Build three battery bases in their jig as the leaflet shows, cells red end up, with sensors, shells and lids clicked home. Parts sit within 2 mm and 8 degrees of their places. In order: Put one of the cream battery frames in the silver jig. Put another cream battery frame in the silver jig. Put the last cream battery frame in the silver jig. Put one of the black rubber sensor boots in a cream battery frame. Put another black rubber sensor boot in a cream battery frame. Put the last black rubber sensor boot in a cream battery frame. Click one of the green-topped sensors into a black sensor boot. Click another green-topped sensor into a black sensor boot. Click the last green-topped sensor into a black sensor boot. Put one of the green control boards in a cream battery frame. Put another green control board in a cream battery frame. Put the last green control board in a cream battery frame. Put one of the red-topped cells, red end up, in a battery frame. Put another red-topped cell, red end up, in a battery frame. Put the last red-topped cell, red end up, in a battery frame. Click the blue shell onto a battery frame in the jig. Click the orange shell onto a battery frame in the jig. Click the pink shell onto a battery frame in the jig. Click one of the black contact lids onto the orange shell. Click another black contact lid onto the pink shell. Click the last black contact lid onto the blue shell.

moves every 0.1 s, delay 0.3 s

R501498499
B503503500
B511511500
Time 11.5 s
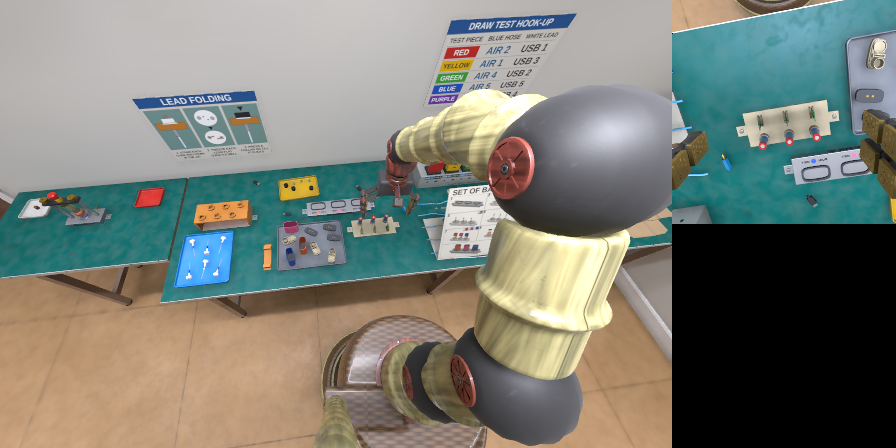C559 R540673364500600500400500500132e546536285

B520521500
B526526500
B524525500
B517518500
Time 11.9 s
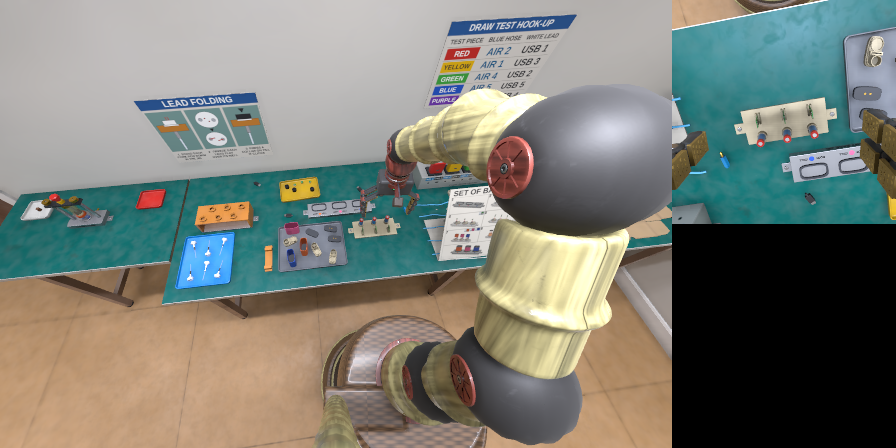C559 R540673365500600500400500500132e544536287

hold
hold
hold
hold
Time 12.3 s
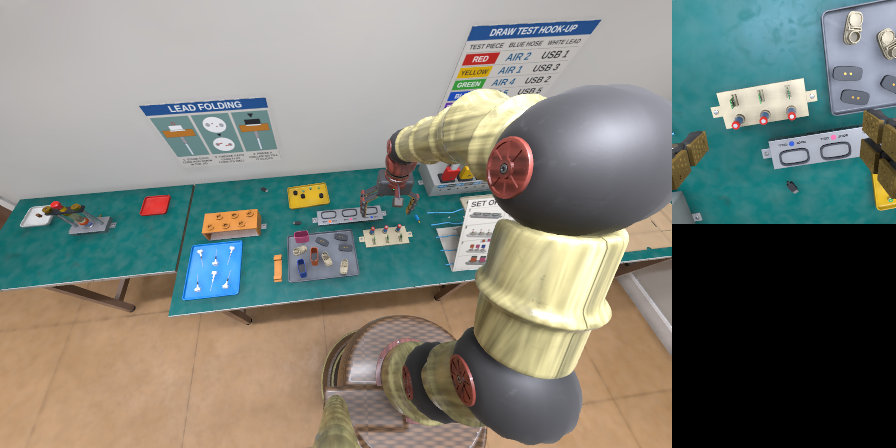C559 R542673363501600499400501500132e548535282

hold
hold
hold
R502498497
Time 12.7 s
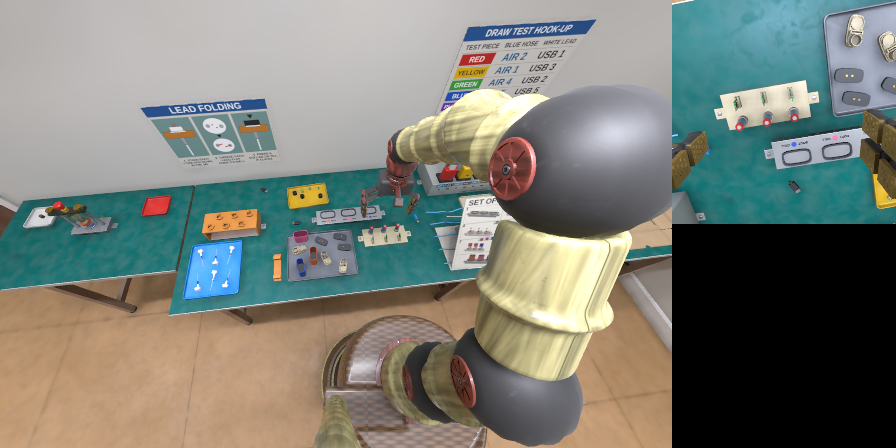C559 R540673365500600500400500500132e546536285

hold
hold
R498490497500500500460
R492483493501501500460
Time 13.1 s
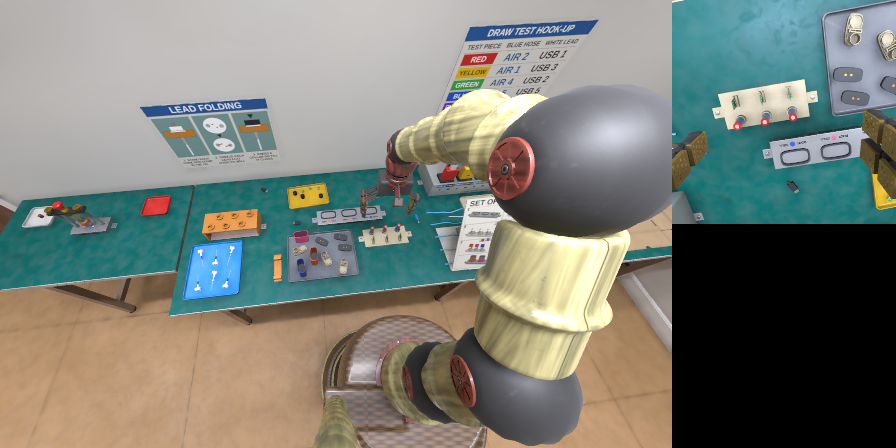C559 R540673364500600500400500500132e546536285

R479486483501501500460
R467497473500502501500
R459506468499503501500
R457512468499504501460
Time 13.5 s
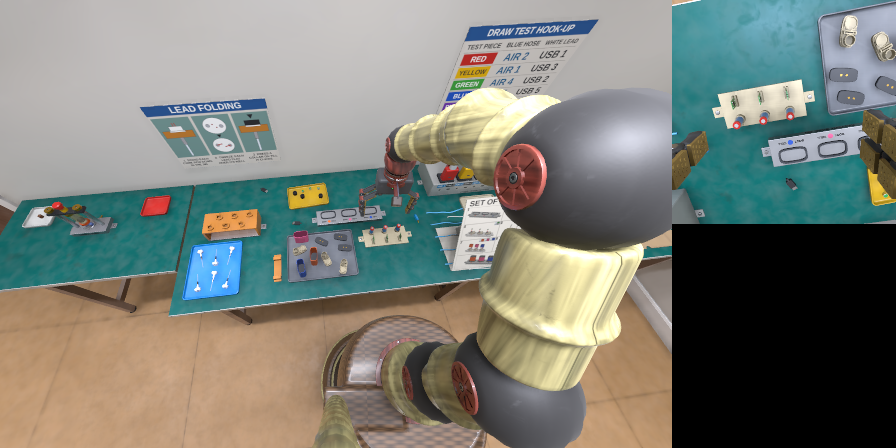C559 R536669361501600501400501501132e545534279

R460522469500504501460
R464530471500504501460
R470538476500504501461
R476544481499503501500
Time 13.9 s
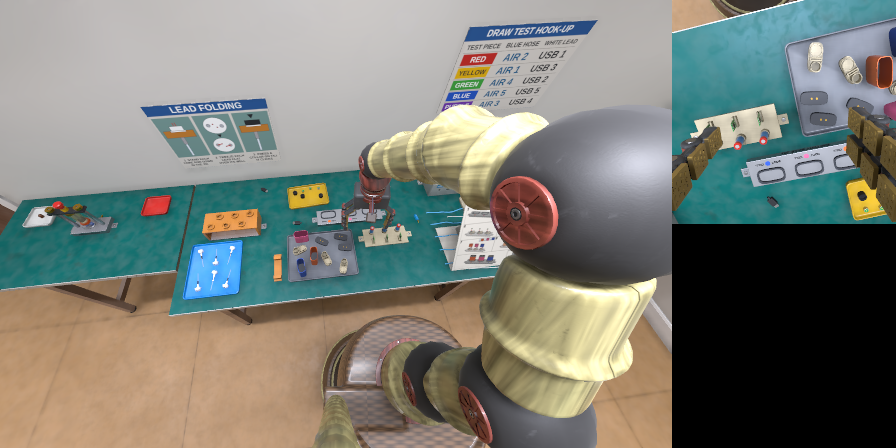C559 R520674349501600500400501506104e541533275

R484547487499503502500
R491546491500503502500
R496541494
R499533496501501501500
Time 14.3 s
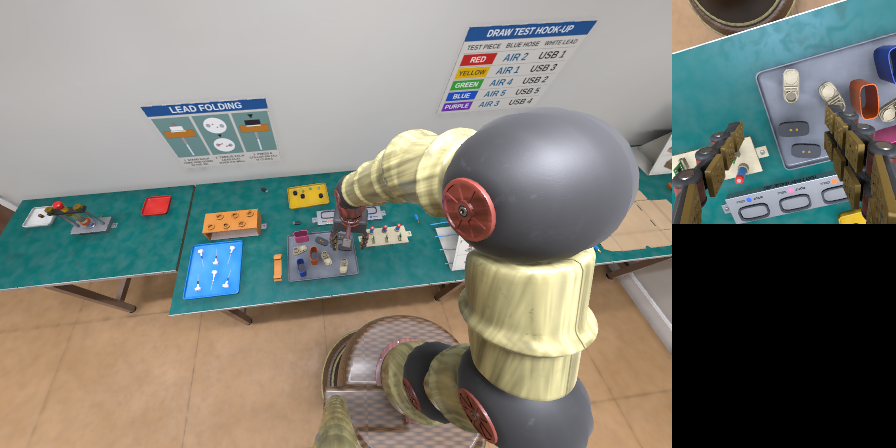C559 R509691341501600500401501511067e534539284

R500524498
R501516499
R501507499
hold
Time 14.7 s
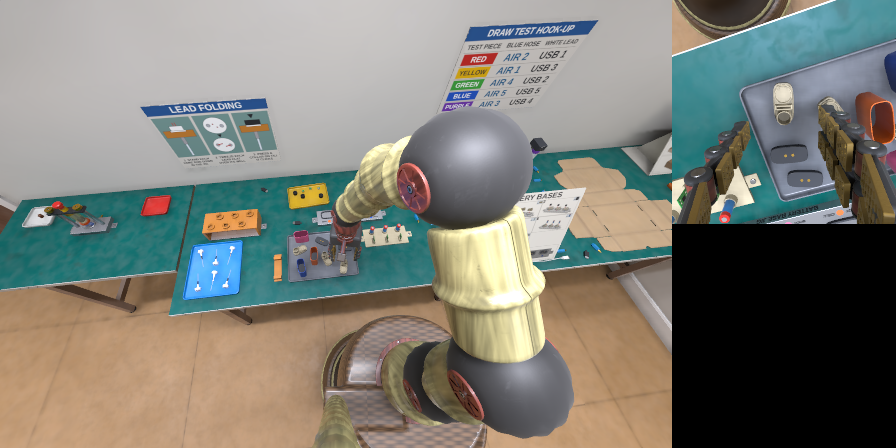C559 R508706339500600500401500513065e529545293

hold
R501499499
R501500499500500500475
R502502499
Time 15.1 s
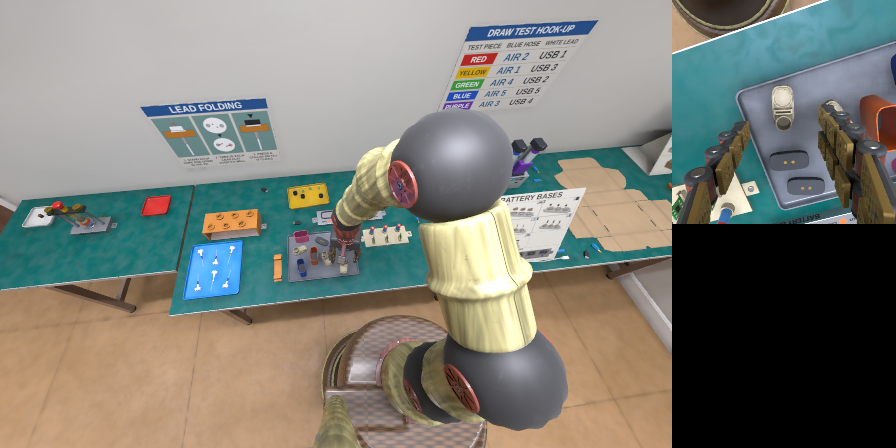C559 R508708339500600500401500513065e528546294

R502505499
R502512499
R501519499
R501525499
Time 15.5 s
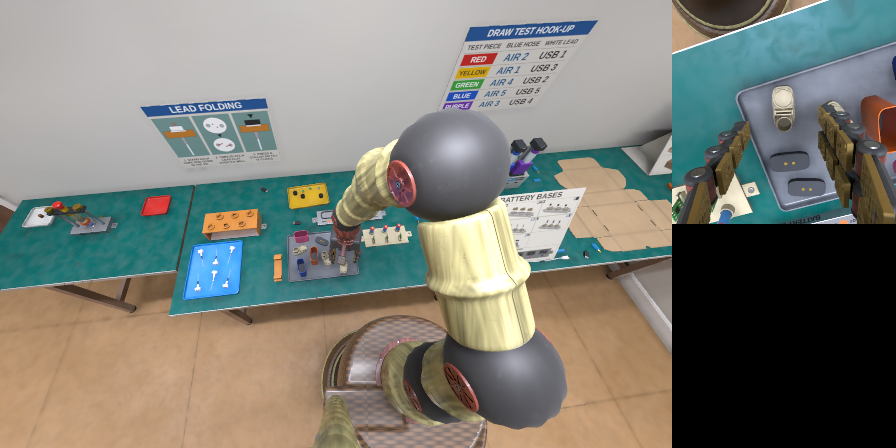C559 R508710339500600500401500513065e528547295

R501526499
R501523499
R501518499
R501511499
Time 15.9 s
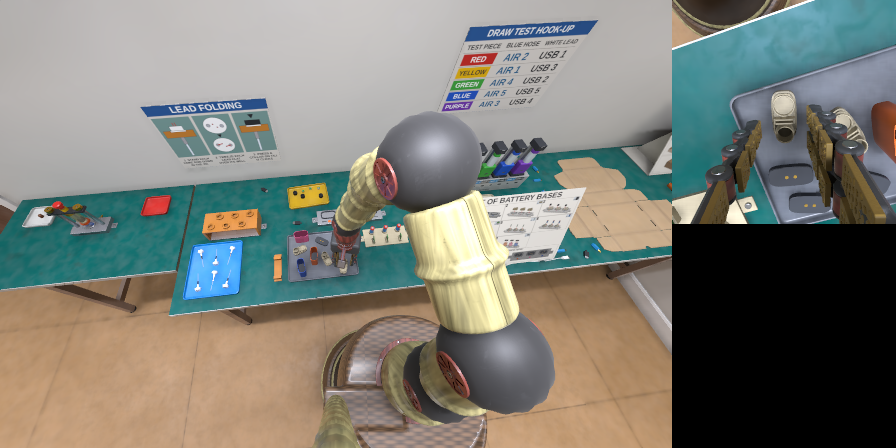C559 R508719339500600500401500513040e525554302

R501505499
hold
R501499499
R501499499500500500480
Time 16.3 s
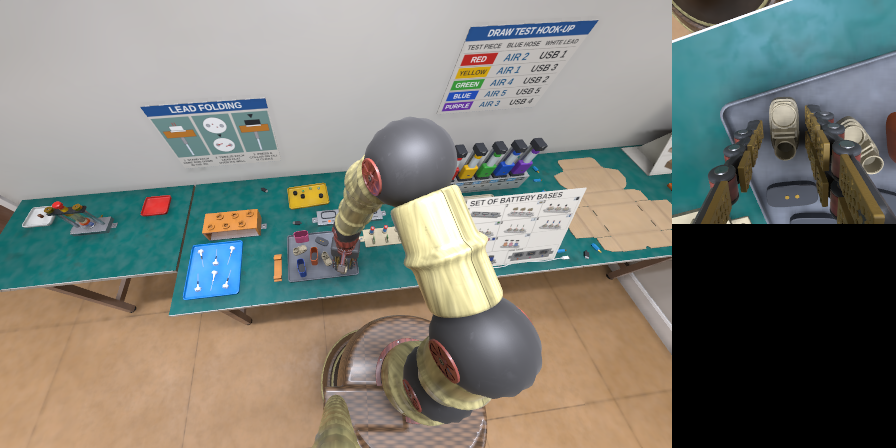C559 R508725339500600500401500513040e523558306

hold
hold
hold
hold
hold
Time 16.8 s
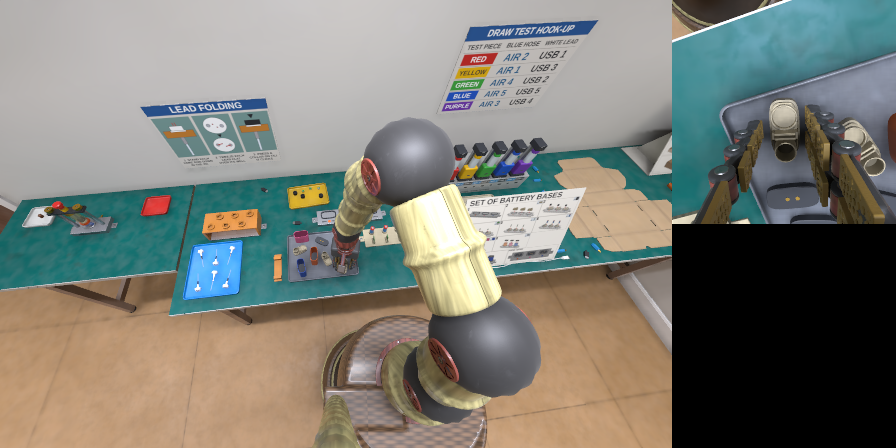C559 R508726339500600500401500513037e523558307

R501498499
R501498499500500501492
hold
R501498499500500500500
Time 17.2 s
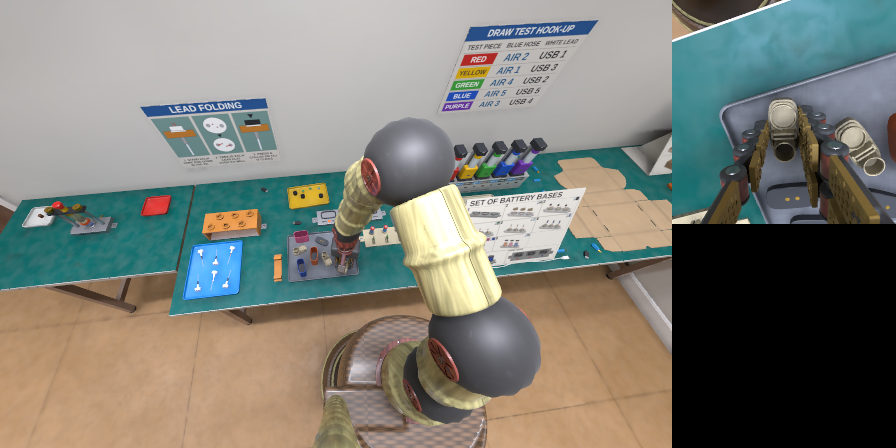C559 R508726339500600500401500513027e523558307

hold
hold
hold
hold
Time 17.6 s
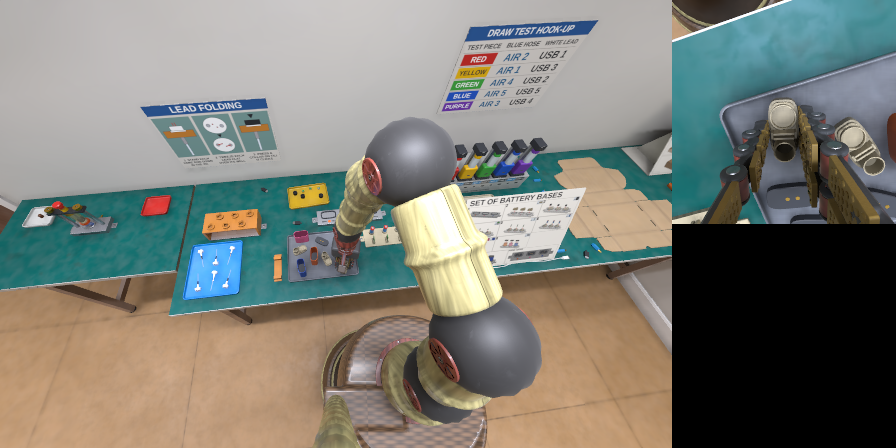C559 R508725339500600500401500513027e523558306

hold
hold
hold
R501497498
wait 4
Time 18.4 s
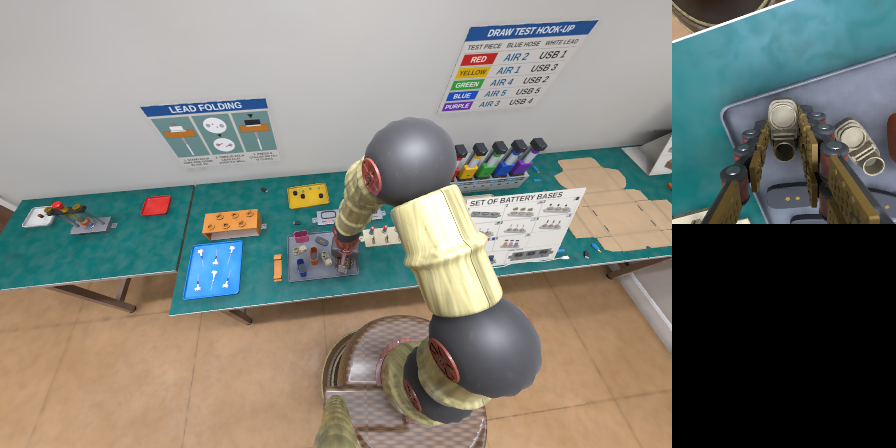C559 R508725339500600500401500513027e523558306

R501488499
R501476500500502500500
R499463507500508500500
R497459515500515500500
R493463530500522500500
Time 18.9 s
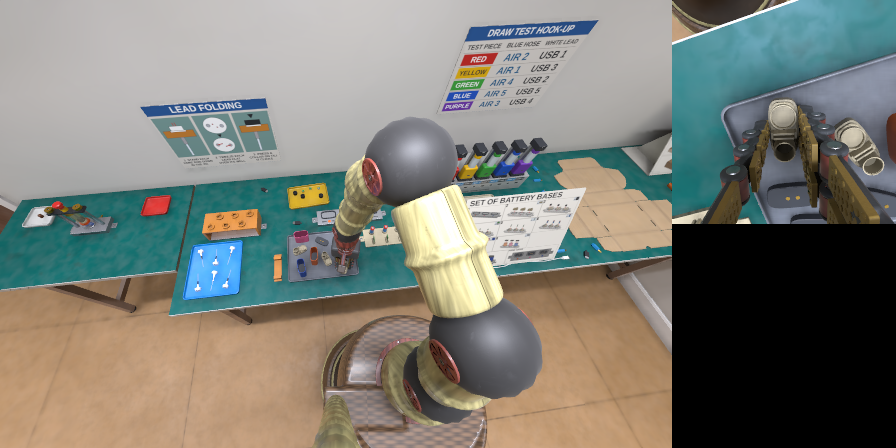C559 R509722339500600500401500513027e525554303

R489472542499528500500
R487483550499532500500
R486491552500534500500
R487496552501535500500
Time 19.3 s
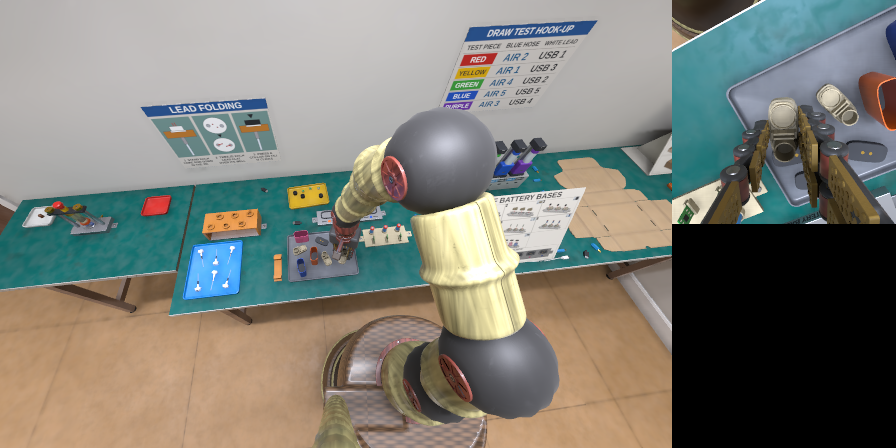C559 R506708348500600500407500537027e527549300

R487497552501535500500
R487498551501534501500
R486498551501533501500
R487501548501529500500
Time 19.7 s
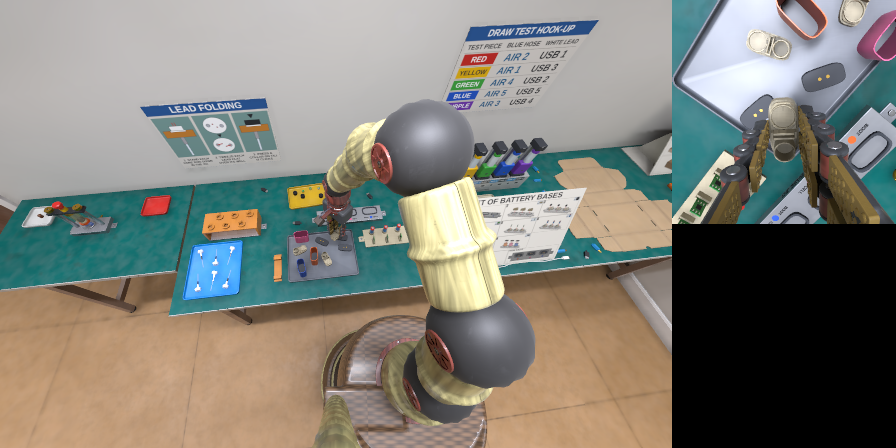C559 R500705369501600499435501576027e525555310

R489506543501523500500
R492514531502517500500
R496519518502511500500
R499518506502506501500
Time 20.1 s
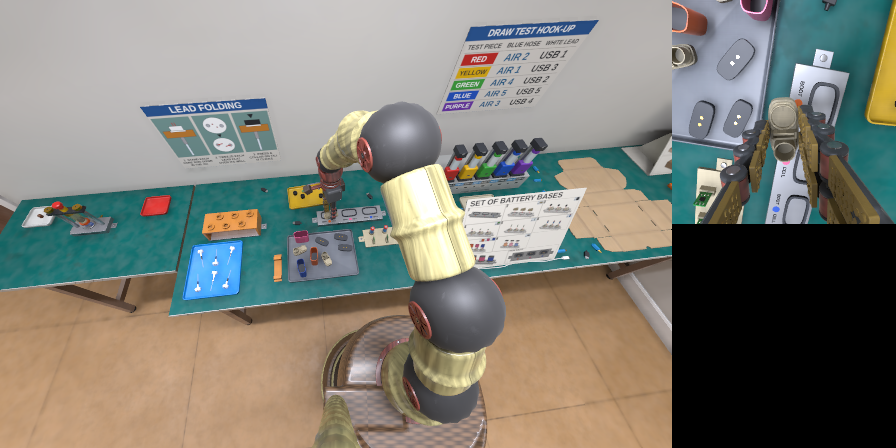C559 R494706390500600498474502597027e521564321

R500513500501502501500
R501506499
hold
R501499499
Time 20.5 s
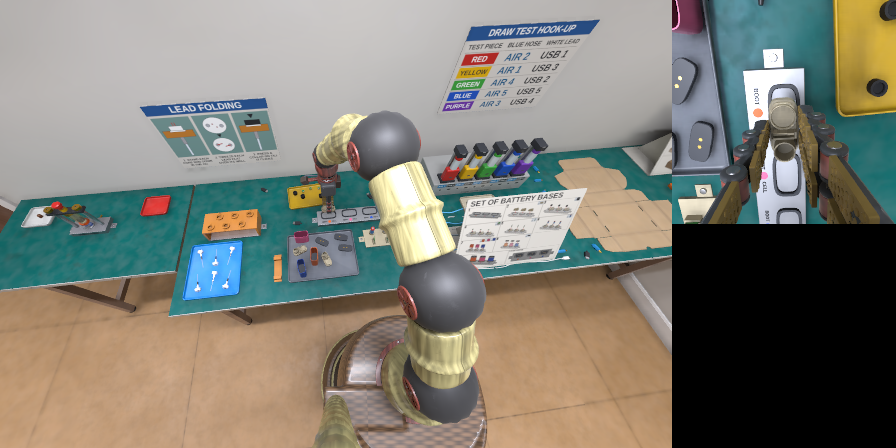C559 R492714396500600500488500599027e520571326

hold
hold
R501499499
R501502499
R501506499
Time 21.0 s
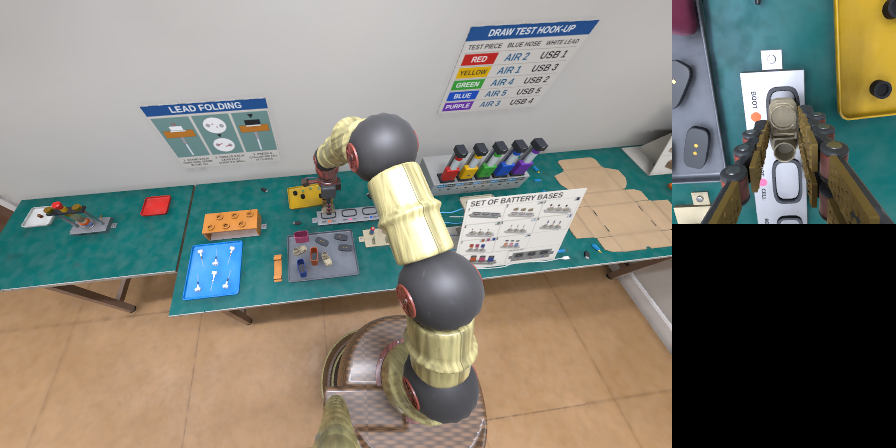C559 R492715397500600500488500599027e520571327

R501509498
R501510499
R501509499
R501507499
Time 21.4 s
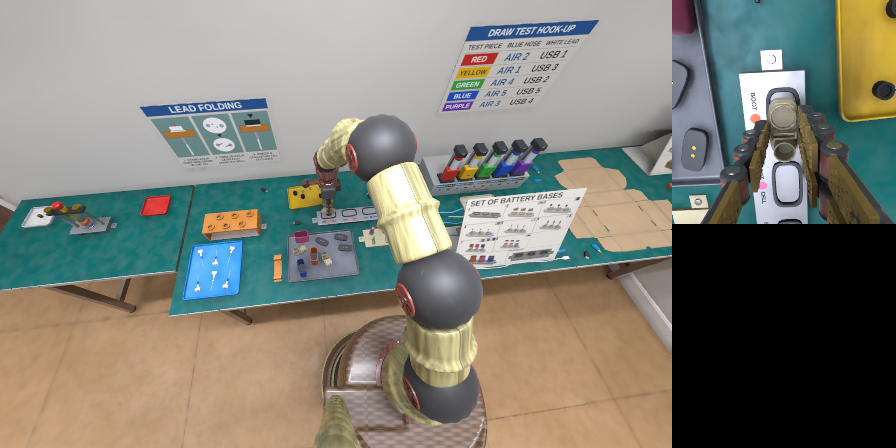C559 R492717397500600500488500599027e519573328

R501505499
R501503499
R501502499
hold
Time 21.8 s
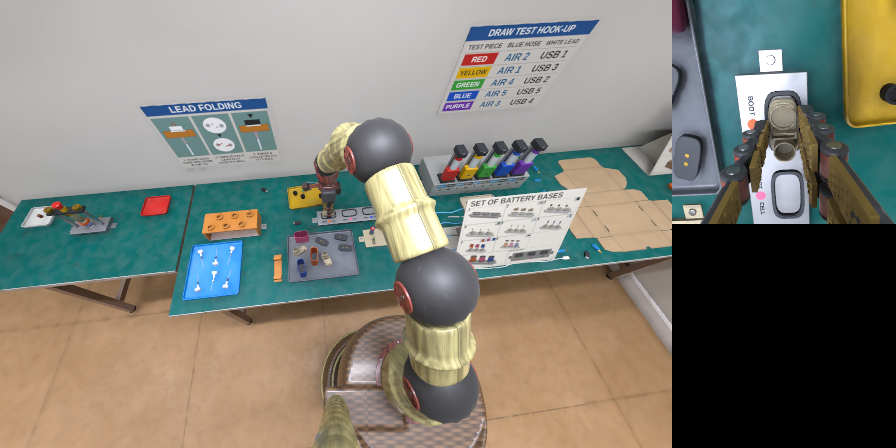C559 R492721397500600500488500599027e519575329

hold
hold
R501498499500500500510
R501498499500500500507
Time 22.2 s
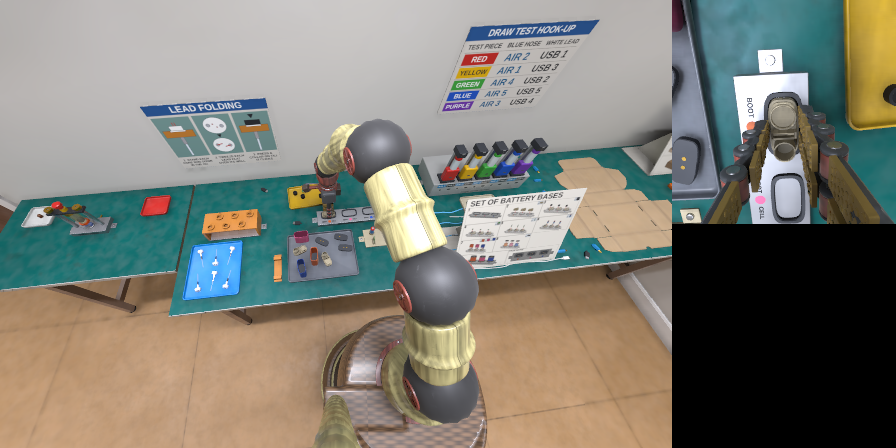C559 R492722397500600500488500599027e519576329

hold
hold
hold
hold
hold
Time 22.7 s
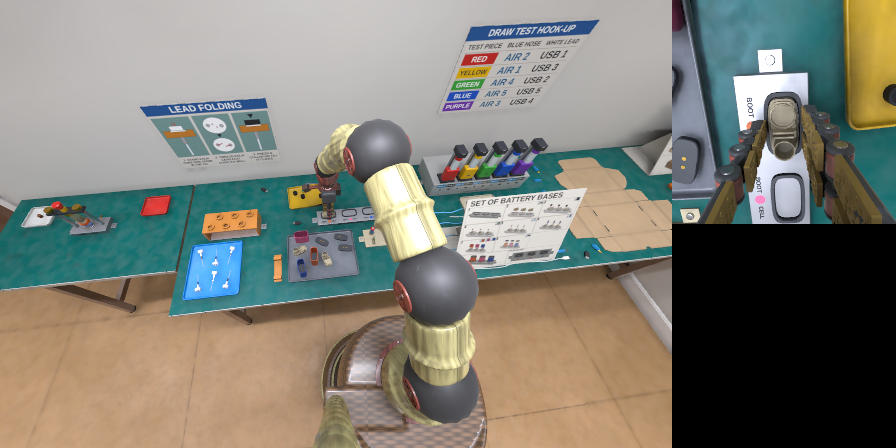C559 R493722397500600500488500599034e519576329

hold
R500487499
R500475498500497500540
R501463495501485500540
R502463489500471500540
R501468483500461500540
R500478478499456500540
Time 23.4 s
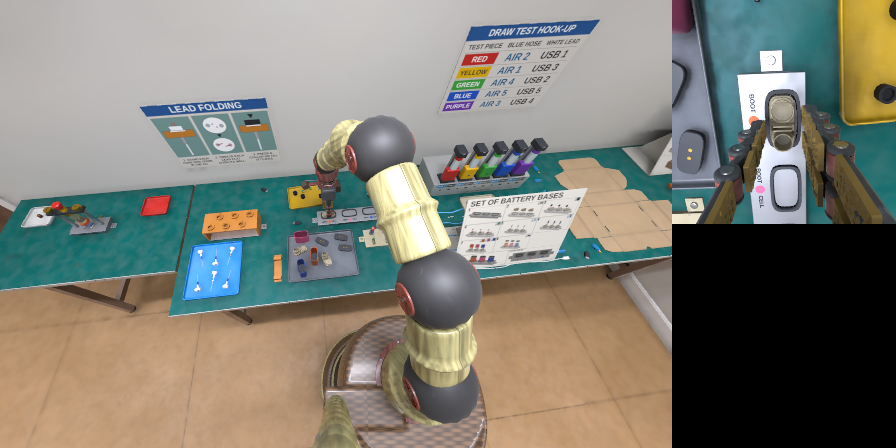C559 R493714396500600500480500598034e520570325

R500487476500454500539
R500492476500453499500
R501495475500453499500
R500495477499454500500
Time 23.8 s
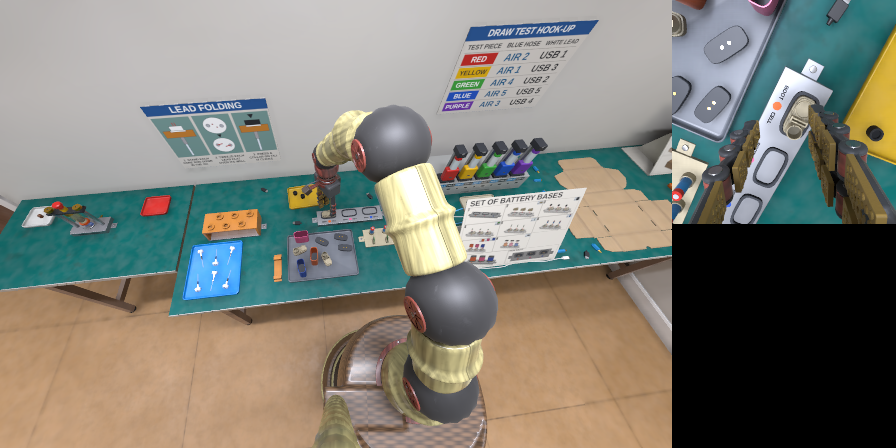C559 R492705389499600501428499570055e521562318

R501497477499454500500
R501498477500454500500
R501499477500454500500
R500497479500454500500
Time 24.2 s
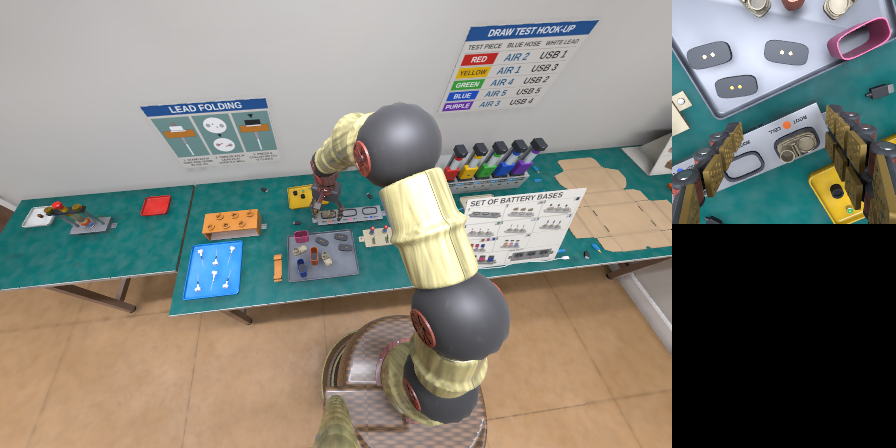C559 R492703379500600500401500510078e521558313

R500498478500454500500
R501499477500454500500
R501498477500454500500
R501498477500453499500
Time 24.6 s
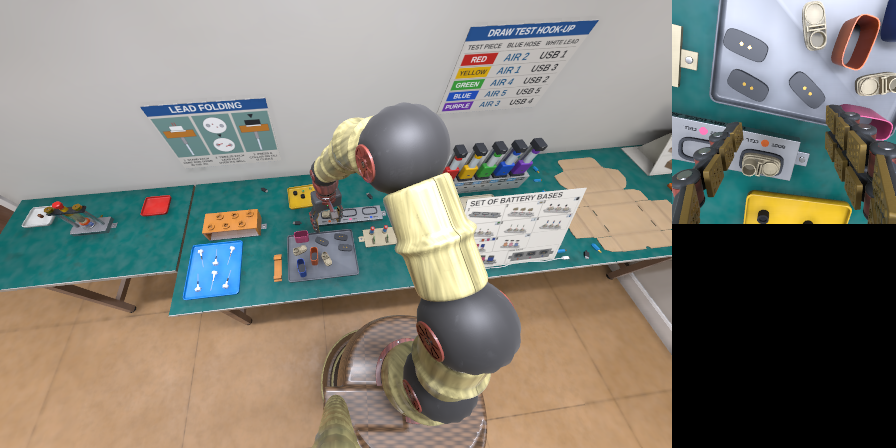C559 R492703370500600500415500447078e522555308

R500498476500453500500
R500499475500454500500
R500498473500454500500
R501499471500455500500
